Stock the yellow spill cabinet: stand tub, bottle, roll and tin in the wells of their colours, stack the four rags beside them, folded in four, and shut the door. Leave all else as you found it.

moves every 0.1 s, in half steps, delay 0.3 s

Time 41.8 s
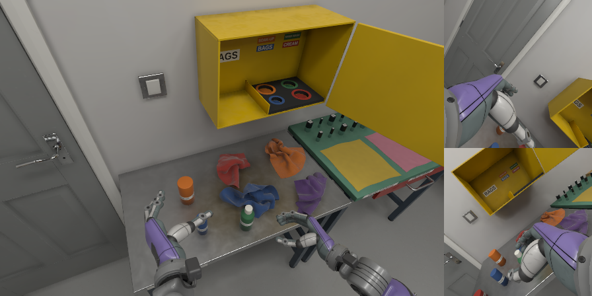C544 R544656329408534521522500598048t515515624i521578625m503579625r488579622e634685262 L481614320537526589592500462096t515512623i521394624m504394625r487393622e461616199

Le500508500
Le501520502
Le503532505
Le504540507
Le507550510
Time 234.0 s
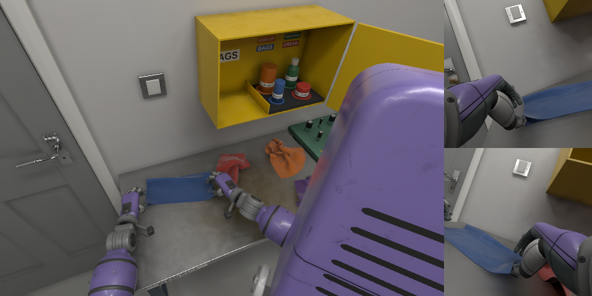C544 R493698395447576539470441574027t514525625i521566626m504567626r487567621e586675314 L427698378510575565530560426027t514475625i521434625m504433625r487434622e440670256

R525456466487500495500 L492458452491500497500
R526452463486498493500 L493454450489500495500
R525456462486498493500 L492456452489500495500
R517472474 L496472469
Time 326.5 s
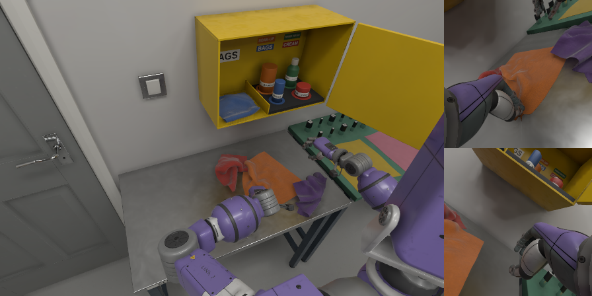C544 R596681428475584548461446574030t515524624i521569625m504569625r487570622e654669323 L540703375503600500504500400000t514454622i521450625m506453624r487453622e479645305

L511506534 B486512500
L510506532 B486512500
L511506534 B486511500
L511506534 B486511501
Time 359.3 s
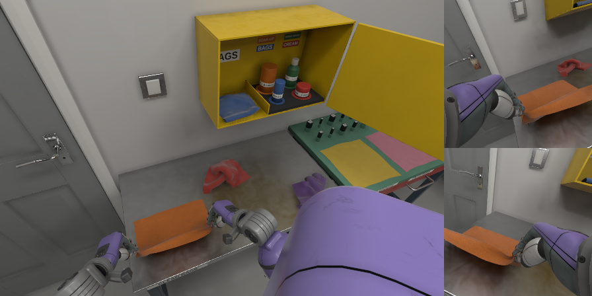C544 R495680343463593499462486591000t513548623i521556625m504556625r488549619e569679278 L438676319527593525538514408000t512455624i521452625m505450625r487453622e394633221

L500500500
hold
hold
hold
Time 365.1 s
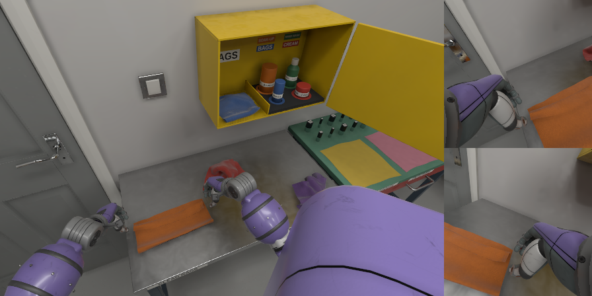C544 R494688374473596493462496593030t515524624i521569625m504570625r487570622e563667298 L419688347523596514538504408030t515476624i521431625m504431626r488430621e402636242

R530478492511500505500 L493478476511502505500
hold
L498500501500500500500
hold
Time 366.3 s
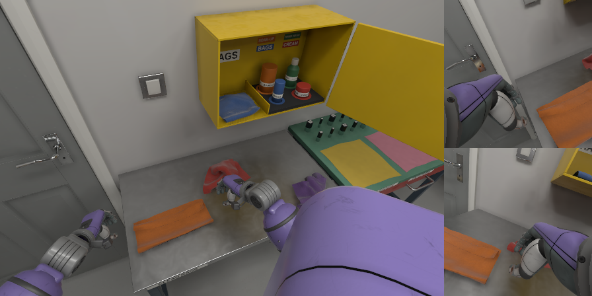C544 R503681370469595505463483591029t515525624i521568625m504569625r487569622e571669293 L417681340518595525538517409029t515475624i521432625m504431626r488431622e397634233

R438534484495502479500t500501500i500499500m500499500 L555536521482498510500t501486496i500509498m500506499r500501500
R444534485495502482500t500504499i500498500m500498500 L549534520483498511500t500499500i500501500m500501500
R451534487497500485500t501508498i500495499m500497499 L544534519487500509500t501493498i500503499m500503499
R459534489498500489500t500498500i500501500m500501500 L536534514490500507500t499509503i500495502m500498501
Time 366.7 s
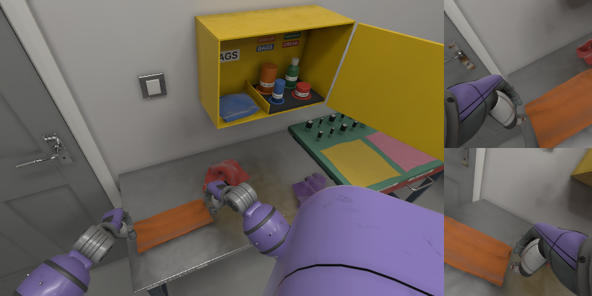C544 R490689367484599501462493592017t515532623i521563625m504564625r487565622e559669296 L428689344512599513538507408015t515466623i521438624m504436625r488434622e404638245

R470534491497500492500t499496501 L526534509493500504500e523506528
R481530493m500502501 L516532506495498503500
R491528497501500497500 L508528504
R496528498 L507528500t500501500
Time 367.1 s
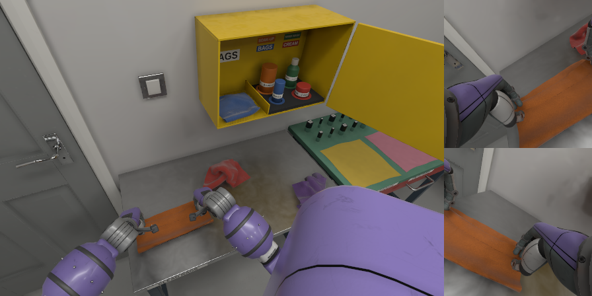C544 R482696365492600498462499592016t515532623i521563625m504564625r487565622e551668296 L436696347506600505538502407016t515468624i521437625m504436625r488435621e410640253

R497522499 L503522501
R500516500 L503516501
R500510500 L500510500
hold
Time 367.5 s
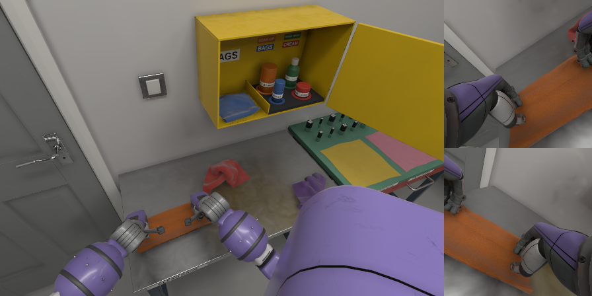C544 R480702364493600498462499592020t515530624i521565625m504564625r487565622e549669295 L437701347506600504538501408020t515470625i521436626m504436625r488435621e412642254

hold
Rt500499500
Ri500500501
R500506500t500493501i500507501m500508501r500506500 L498504501t500506500i501495500m500494500r500495500
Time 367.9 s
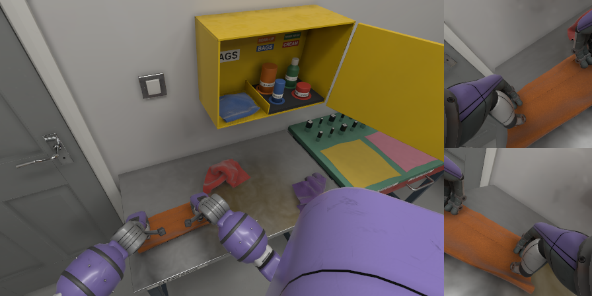C544 R480702364493600499462499592020t515529624i521564625m504564625r487565622e549669295 L437702347506600504538502408020t515470625i521436626m504436625r488435621e413643254

R499506503t500485500i499514500m500515500r500511500e506494508 L498504504t501513499i501487499m500487499r500490500
R498506504t501478500i499522500m500523500r501512500e508490512 L497504507t501521499i501480499m500479500r500485500
R498506508t501471498i499527498m500528498r500516500e507490514 L497504507t501527498i500474498m500474499r500483500
R497506507t501468497i500530497m500529497r500519500e504492509 L497504507t500530497i499471497m500471498r500484500
R499506506t501467495i500530495m500530496r500518500 L496504505t500532496i499474497m500470496r500483500
R499504506t500473495i500516498m500522497r500516499 L496502505t500527495i499486499m500476496r500486500
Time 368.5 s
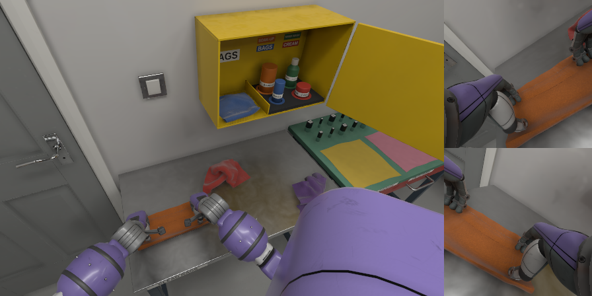C544 R480702365493600499462498592056t516512624i520583625m504584624r488578622e550668297 L437702348506600504538502408055t516487624i522417625m504418624r488420622e413642255

R498502508t500486496i501497502r500513499 L496502505t500518496i500501502m500484497
R497502507t499508503i501488504m500500501 L498500508t499494502i500508503m500506503
R497500507t499513504m500489504r500505499 L497500507t499485505i500509503m500510505r500501500
R497502507t499514504i500493501m500485504r499500500 L497498507t499479506i500508502m500512505r500504500
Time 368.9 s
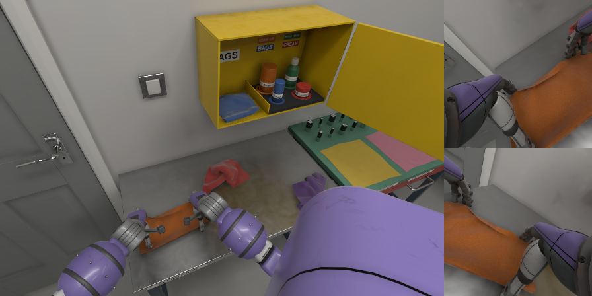C544 R479703367494600499462499592096t516481620i520609622m504614621r488600622e550667298 L436703349506600504538501408096t516521619i521394623m504386620r487402622e414642256

R497502507t500509502i500495501m500493503r500498500 L497498507t500480504i500509501m500508502
R498504504t500514502i500492501m500494501r500492501 L497502507t500482503i500508501
R498504504t500519502i499489502m500493502r500492500 L496504508t501489501r500501500
R497504507t500513501i499492501m500494501 L496504508t500495500m500502500r500502500
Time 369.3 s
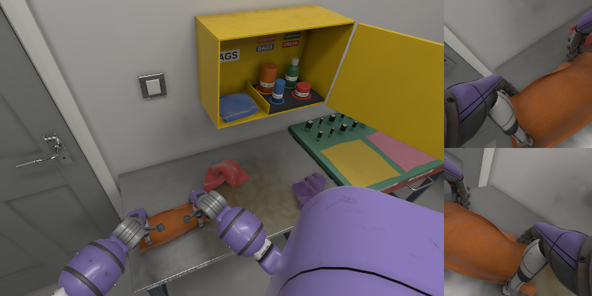C544 R479702368493600499462498592092t515494624i521598625m504604624r487603621e549666299 L435702351506600504538501408086t515503625i521406626m504398626r488404622e415642257

R497506507t500504500i500496500r500496500 L496506508t500500499i500499500m500501500
R497506507t500497499i500500499r500497500 L497504507t500502499i500498499r500503500
R499506506t500496499i500500499r500496500 L496504505t500502500
R497506507m500499500r500496500 L496504508t500501500r500503500
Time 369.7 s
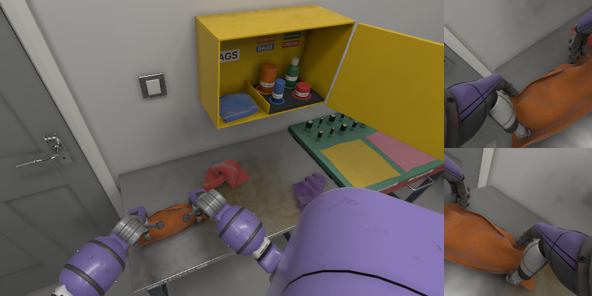C544 R478702369493600499462498592069t515510626i521590626m504598625r487595621e548665299 L435702352506600503538501408075t515496625i521411627m504402625r488406622e415642258

R497506507m500498500r500496500 L496504508m500501500
R497506507i500499500m500498500r500497500 L496504508
R499506506r500497500 L496502508t500499500
R497506507 L496502508
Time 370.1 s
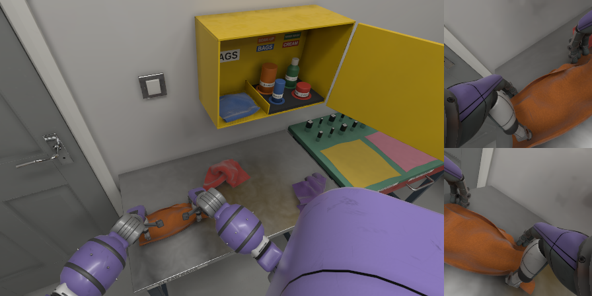C544 R478702371493600499462498592072t515506625i521589625m504596625r487590621e547665300 L434702353506600503538501408080t515500625i521409626m504402625r488409622e416642258

R497506507m500500501 L497502507
R499506506r500499500 L497502507t500499500
hold
hold
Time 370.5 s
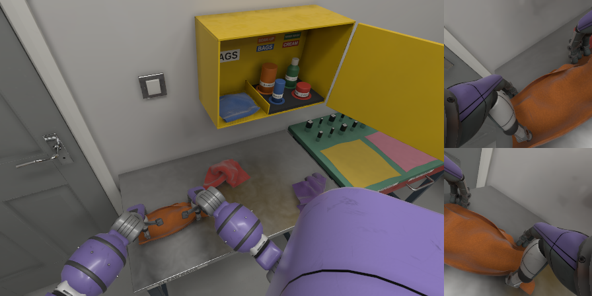C544 R477702372493600499462498592070t515506625i521588625m504594625r488587621e546664301 L434702355506600503538501408080t515500625i521409626m504403625r488410622e417642259

R500506500m500501500
hold
R500498500t500504500i500498500m500499500 L500496500t500493500i500503500m500501500
R500486500t500507500i500496500m500498501 L500484500t500484500i500508500m500504500
R503474501498500501500i500496500r500499500 L497472499502500499500t501475499i500513500m500507500r500501500
R509468499499500503500i500496500m500498500r500498500 L494466494i500512500m500508500r500504500
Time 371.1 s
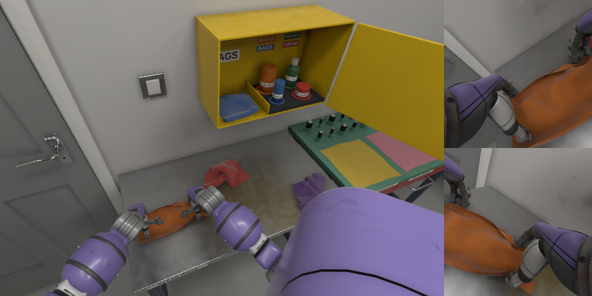C544 R477702372493600499462498592070t515506625i521588625m504593625r488586621e546664301 L434702355506600504538501408080t515500625i521409626m504403625r488410622e417642259

R519466499501500504500m500497500r500496500 L488466489505502497500t500512500i500492500m500502500r500498500
R532464498503500508500t499492500i500505500m500498500r500504500 L481464482507502496500
R528474498503500508500 L479474483507500496500t499519500
R516488499 L489488491503500498500
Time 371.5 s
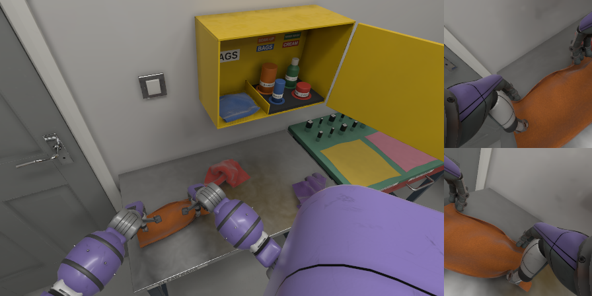C544 R478697372492600499462498592060t516512625i521584625m504591625r488585621e548663301 L433697354506600505538502408046t516477624i521422626m504410625r488412622e414639257

L499500498
hold
R497500499500498500500 L499500498t500498500i500501500m500502500r500502500
R485500496502488499500 L491494494502500499500t500495500i500504500m500505500r500505500
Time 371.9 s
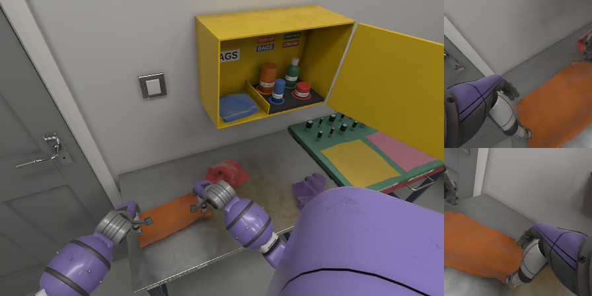C544 R482692372488599500462495592069t514505625i521589625m504589625r488589621e552664301 L430692352509599508538505408074t515498624i521409626m504408625r488408622e410639254

R472502490501476497500 L481490489505500497500
R463502489502468496500 L477490487507500496500t500495500i500504500m500505500r500505500
R459500489502464496500 L476490485508500497500i500504500
R461502488502464496500 L476488485508502497500t500494500
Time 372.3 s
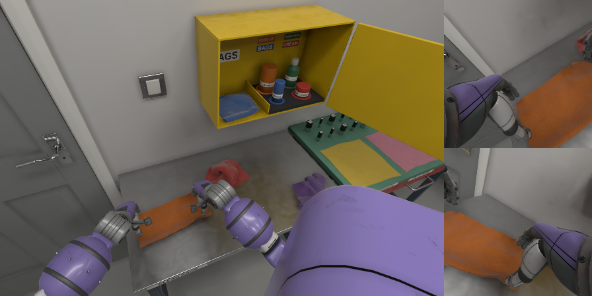C544 R481693371489599500457495590070t514504625i521589625m504589625r488589621e551664302 L429692351509599509538505408069t515495624i521411626m504412625r488411622e409638252

R461502488501466497500 L476488485507502496500t500499500i500501500
R461502488501466497500 L476490485505500497500t500495500i500502500m500502500
R460502491501466497500 L477490487505500497500t500501500i500501500m499501500
R462502490502466496500 L477490487507500496500
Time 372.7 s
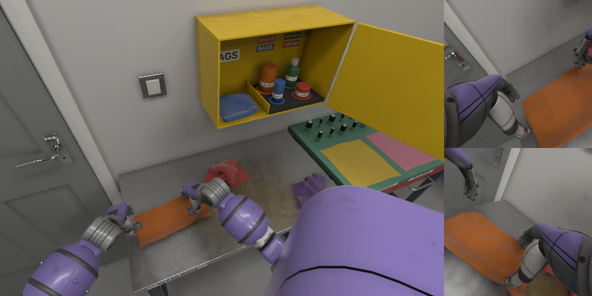C544 R473693369492600499436496577070t514504625i521589625m504589625r488589621e548660304 L424689349512598514537509408060t515490624i521415626m505415626r488415622e405638246

R462502487502466496500 L476488485507500496500
R463502489501468497500 L476488485506500498500
R466504489501470497500 L477488487506502498500t500501500
R473510492501476497500 L477490487507502496500
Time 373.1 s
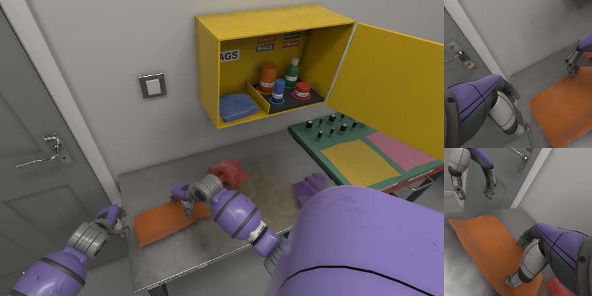C544 R465694367495600498419497559070t514504625i521589625m504589625r488589621e542656307 L419687346514597518538512408059t515490624i521416626m504416626r488415622e402637241

R478516493502482499500 L476490485507500496500
R488520496502490499500 L476490485507500496500
R492524498500494500500 L476490485507500496500
R497524499500496500500 L477488487507500496500
